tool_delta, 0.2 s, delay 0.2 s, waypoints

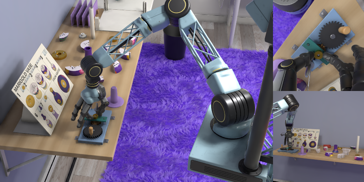R -202 1311 1548, 0 100 0, -85 0 -53, 23, tips 0 -24 176, 30 102 173, 0 22 178, -30 103 172. Base. Camera 1388, 0 60 80, 100 0 0

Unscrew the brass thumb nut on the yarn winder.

R500500500500500535504t500496500i500503499m500502499r500503498 B500500500
